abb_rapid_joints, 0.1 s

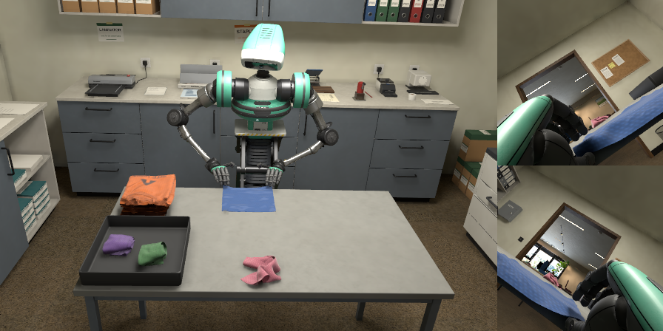R joints -6 58 -48 110 -105 -50 142, 407 -181 10, 82 25 -51, 48 15 86, 23, tips 16 27 124, 21 65 126, 4 65 125, -13 66 122, -28 67 109. L joints 9 37 -67 106 -93 -55 116, 408 28 9, 83 -23 -50, -49 13 -86, 24, tips 15 -26 124, 21 -66 125, 4 -65 125, -13 -66 122, -28 -68 110. Torso joints 286. Base. Camera 2239 -150 1012, -90 4 -44, 3 100 3
T_ROB_R: MoveAbsJ [-6.3,57.9,-47.9,109.9,-104.9,-49.7,141.9], vmax, fine, tool0;
T_ROB_R: g_MoveTo 23.2;
T_ROB_R: Set_thumb [15.5,27.2,124.5];
T_ROB_R: Set_index [20.7,65.4,125.7];
T_ROB_R: Set_middle [3.8,65.3,125.4];
T_ROB_R: Set_ring [-12.8,65.6,121.6];
T_ROB_R: Set_little [-27.9,67.1,109.1];
T_ROB_L: MoveAbsJ [8.7,36.7,-66.8,105.7,-93.0,-54.9,116.2], vmax, fine, tool0;
T_ROB_L: g_MoveTo 23.9;
T_ROB_L: Set_thumb [15.3,-26.3,124.0];
T_ROB_L: Set_index [20.5,-65.5,125.3];
T_ROB_L: Set_middle [3.9,-64.9,125.0];
T_ROB_L: Set_ring [-12.8,-65.6,121.6];
T_ROB_L: Set_little [-27.8,-68.1,109.6];
Set_torso [285.9];
Set_base [0.0,0.0,0.0];

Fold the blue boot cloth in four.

T_ROB_R: MoveAbsJ [-6.3,57.8,-47.9,109.8,-105.0,-49.7,141.9], vmax, fine, tool0;
T_ROB_R: g_MoveTo 16.1;
T_ROB_R: Set_thumb [15.0,31.0,124.0];
T_ROB_R: Set_index [20.7,63.3,125.1];
T_ROB_R: Set_middle [3.8,63.4,125.4];
T_ROB_R: Set_ring [-12.8,61.8,121.7];
T_ROB_R: Set_little [-27.9,64.0,109.1];
T_ROB_L: MoveAbsJ [8.7,36.7,-66.8,105.6,-93.1,-55.0,116.4], vmax, fine, tool0;
T_ROB_L: g_MoveTo 21.5;
T_ROB_L: Set_thumb [15.3,-29.2,123.5];
T_ROB_L: Set_index [20.5,-63.3,124.8];
T_ROB_L: Set_middle [3.8,-63.8,125.0];
T_ROB_L: Set_ring [-12.8,-62.1,121.5];
T_ROB_L: Set_little [-27.8,-64.2,109.6];
Set_base [0.1,0.0,0.0];
